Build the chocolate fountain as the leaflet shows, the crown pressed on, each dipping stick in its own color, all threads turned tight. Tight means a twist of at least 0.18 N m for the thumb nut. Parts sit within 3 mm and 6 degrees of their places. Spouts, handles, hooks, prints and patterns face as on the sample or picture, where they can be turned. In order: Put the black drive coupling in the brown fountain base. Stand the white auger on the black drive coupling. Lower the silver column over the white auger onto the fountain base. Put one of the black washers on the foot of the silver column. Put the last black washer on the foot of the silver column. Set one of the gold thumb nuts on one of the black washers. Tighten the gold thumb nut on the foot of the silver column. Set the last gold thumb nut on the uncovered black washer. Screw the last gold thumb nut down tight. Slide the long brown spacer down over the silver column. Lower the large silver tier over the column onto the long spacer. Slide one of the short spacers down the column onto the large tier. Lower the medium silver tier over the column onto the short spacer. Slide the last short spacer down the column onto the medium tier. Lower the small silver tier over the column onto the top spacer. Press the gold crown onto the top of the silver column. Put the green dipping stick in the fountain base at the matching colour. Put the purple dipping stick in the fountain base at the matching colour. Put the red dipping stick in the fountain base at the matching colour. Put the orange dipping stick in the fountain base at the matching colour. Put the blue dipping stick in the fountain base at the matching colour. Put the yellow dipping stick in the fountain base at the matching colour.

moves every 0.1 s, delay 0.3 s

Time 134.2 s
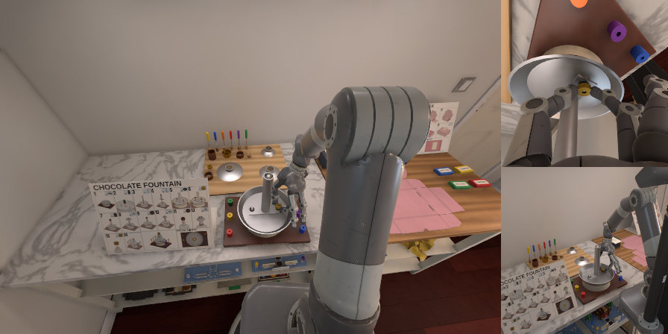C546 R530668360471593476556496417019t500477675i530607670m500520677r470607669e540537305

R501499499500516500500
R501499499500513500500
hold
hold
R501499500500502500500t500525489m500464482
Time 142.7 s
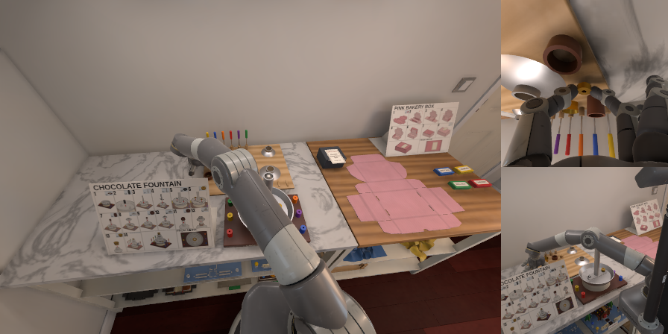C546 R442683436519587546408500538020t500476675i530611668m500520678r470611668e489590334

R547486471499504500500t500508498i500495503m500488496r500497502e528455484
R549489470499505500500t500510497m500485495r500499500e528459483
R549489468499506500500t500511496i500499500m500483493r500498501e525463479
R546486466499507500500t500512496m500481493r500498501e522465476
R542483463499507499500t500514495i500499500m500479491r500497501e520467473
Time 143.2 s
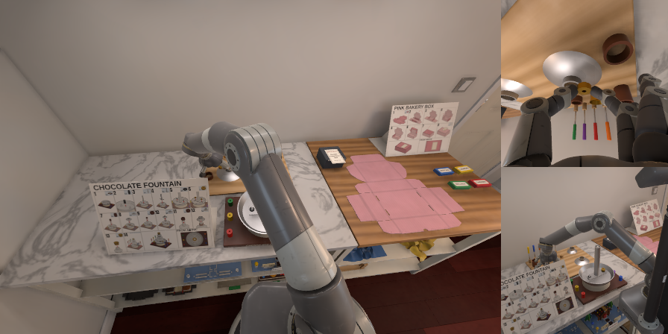C546 R462674423521587546409499542021t500476676i530601674m500520678r470603673e500566327

R536480459499507499500i500497501m500478491r500498501
R530478455499507499500r500498501
R521476452499507499500i500496501r500497501
R513475450499508499500
R508475448499507499500
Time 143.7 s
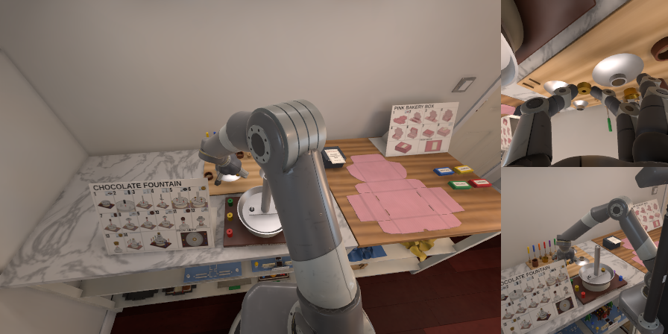C546 R485665402525587543415499553020t500476676i530598675m500520678r470600674e513546312

R505477446499506499500i500499501r500497501
R507482447499505499500
R510491451499504500500
R514503460499503500500
R516513472499502499500
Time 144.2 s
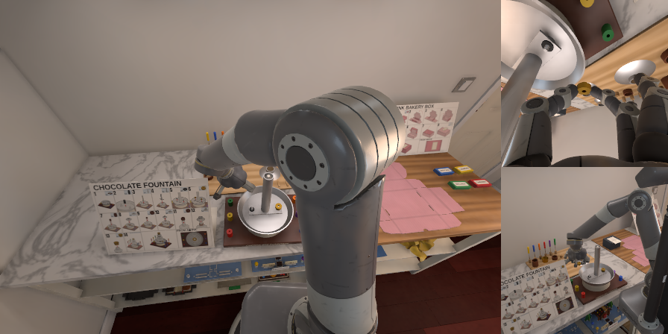C546 R492652373530587540422499562020t500476676i530595676m500520678r470595676e521532289

R513519485t500512496m500482493
R507519495t500511496m500484494
R503516500t500509497m500486495
R501512501t500506498i500499500m500490497
R501508500
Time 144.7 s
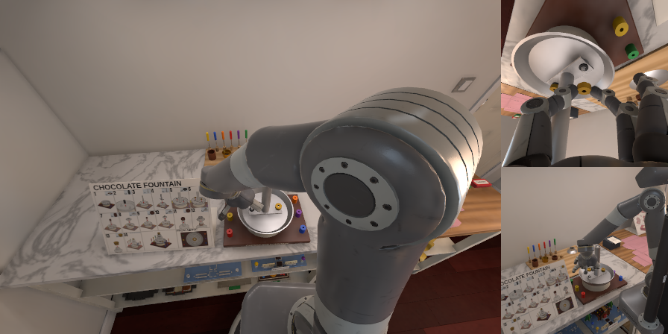C546 R500657357532587538424499565020t500476676i530594677m500520678r470594676e526528278

R500504500
R500502500i500501500
hold
hold
hold
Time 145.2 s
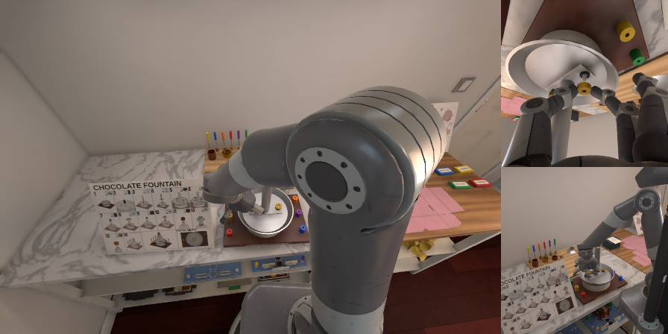C546 R500662357532587538424500565021t500476676i530593677m500520678r470594676e523529282

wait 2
R500500499500500501500
R500501499501500502500
R500503499501500502500
R500504500
R500504500
R500505500
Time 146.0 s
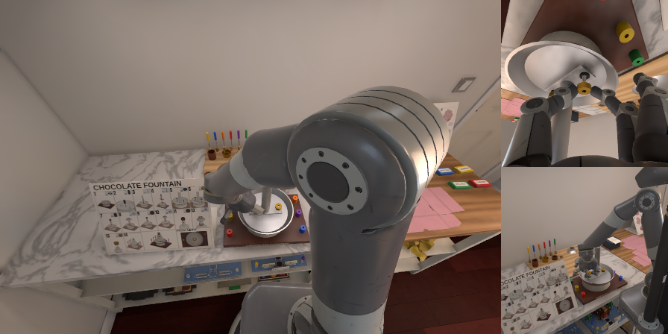C546 R500662357531587538424498565021t500476676i530594677m500520678r470594676e524529282

R500505500
R500504500
hold
hold
hold
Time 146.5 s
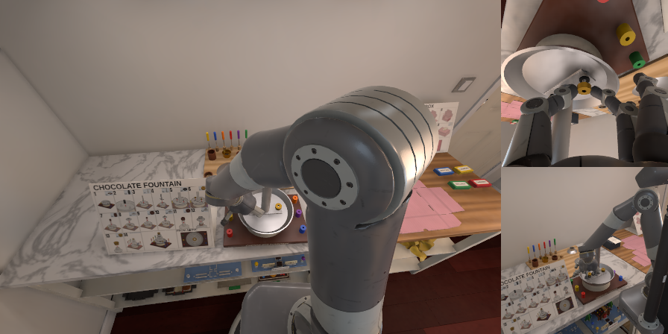C546 R500665357530587538424498565021t500476676i530594677m500520678r470594676e523530283

R500501500
R500503500500501500500
R500503500500507500500
R499501500500513501500
R499500500499516500500t500507498m500488496
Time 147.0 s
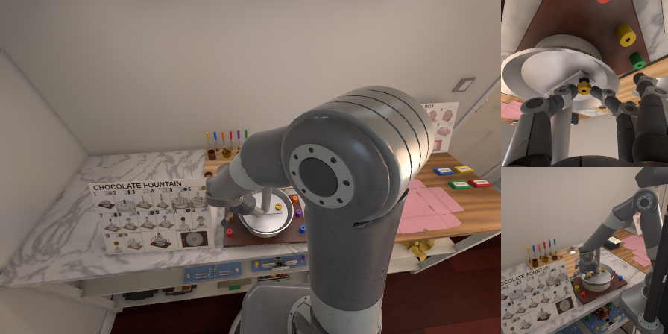C546 R500666357530587539424498565021t500476676i530594677m500520678r470594676e522530284

R499500500499516500500t500509497m500486495
R499501501500516500500t500510497m500484494
R499500501500516500500t500511496m500482493
R499500501500515500500t500513496m500480492
R499500501500515500500t500514495m500478491
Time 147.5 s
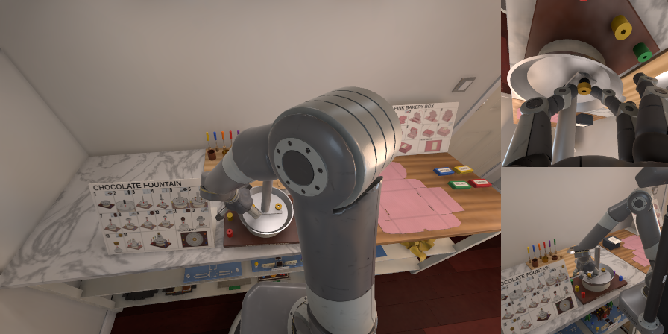C546 R500666357538588530441498581021t500476676i530594677m500520678r470594676e519532288

R499500500500516500500
R499500501500515500500
R499500500500509500500
hold
hold
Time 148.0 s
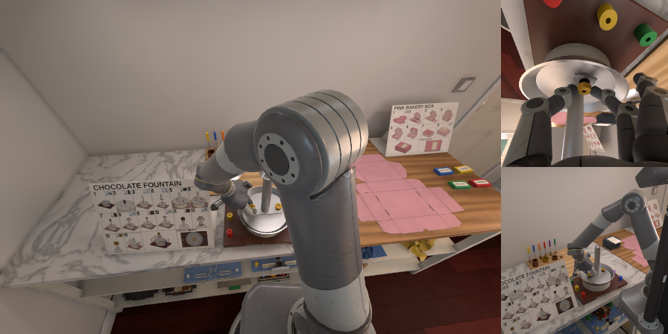C546 R500666358545587518468497595020t500477676i530594677m500520678r470594676e515535294

Rt500507498m500488496
Rt500499500m500499500
Rt500498500m500501500
Rt500497500m500502500
R500501500t500497500m500503500
Rt500495500i500509496m500506500r500509496
Rt500497500i500517491r500517491
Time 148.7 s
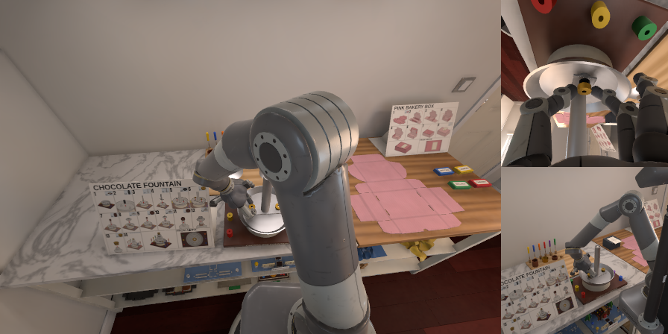C546 R500666358546587514476497597024t500475676i530594677m500522679r470594676e514536296

Ri500517490m500503500r500517491
Ri500514490r500516489
Ri500513491r500514489
Ri500512491r500511491
hold
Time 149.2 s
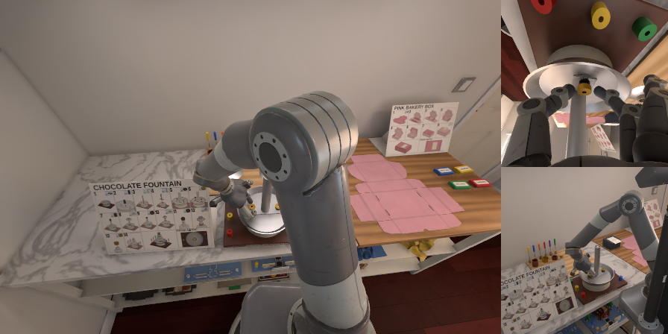C546 R500667358546587514476497597034t500471676i530610668m500528679r470611668e514536296

Ri500504496r500504497
hold
Ri500501499
R501500500500499501500
R501500500500498502500
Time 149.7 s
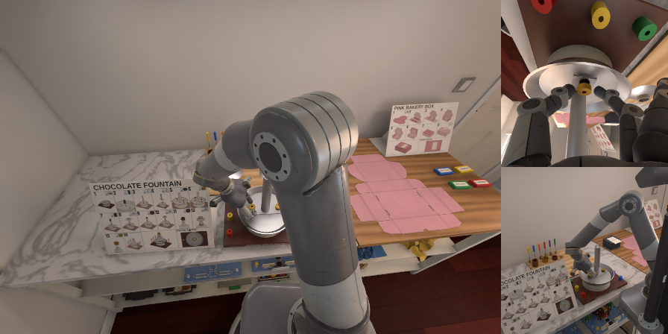C546 R500667358546587514476497597034t500471676i530623658m500528679r470625657e514536296

R501499499499496504500
R501499500499493507500
R502499500499492507500
R502500499499494505500
R499500502500497503500
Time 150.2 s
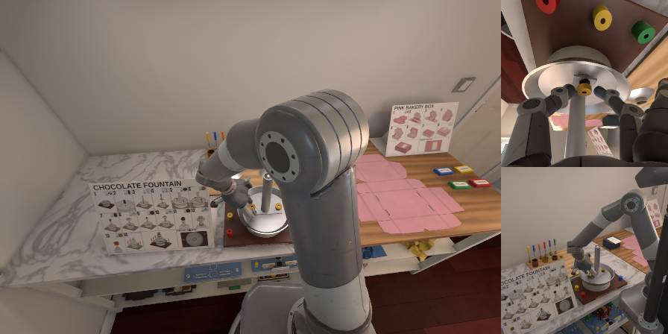C546 R500667357541590515471497596034t500471676i530625657m500528679r470625657e516535295

R497500507
R494500508499500502500
R490500504498500505500
R487499505498500507500
R485499511498500506500t500504499
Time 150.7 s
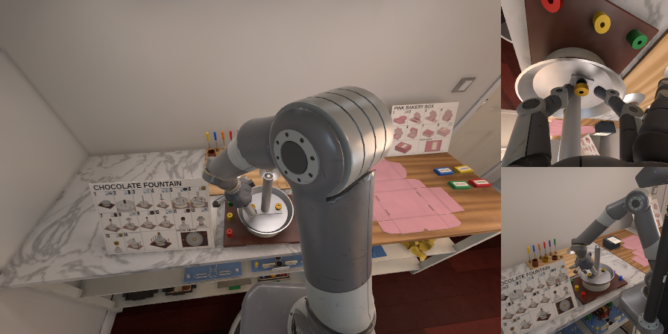C546 R499667359534592517464496593035t500469676i530624657m500528679r470625657e520533292

R490500506499500504500t500506498
R501500488t500508498
R511499471500500501500t500508498
R514499464t500503499
R511500478500500499500t500499500
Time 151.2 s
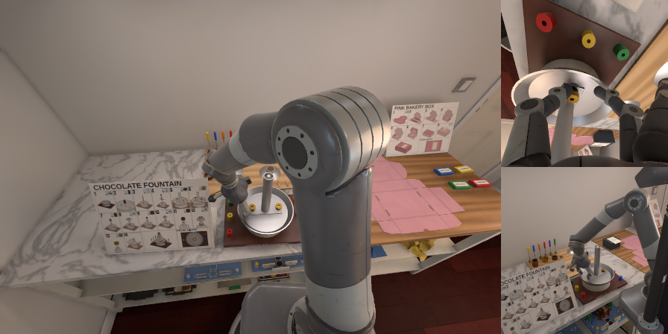C546 R494667360526596514465496593036t500468676i530625657m500528679r470625657e521534294

R505501504501500497500t500498501
R505501517501500494500m500497499
R510500516502501493500m500498499
R514500509503501493500
R515501504503501492500
